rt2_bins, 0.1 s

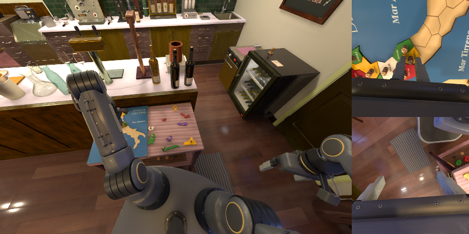R 236 -329 287, 0 0 -100, 0 100 0, 110. L 379 541 36, 0 0 -100, -98 -21 0, 19. Base. Camera 42 21 766, 56 16 -81, 28 -96 0

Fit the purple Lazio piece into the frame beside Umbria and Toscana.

0 128 128 128 128 128 128 0 128 128 130 128 128 128 197 128 128 128
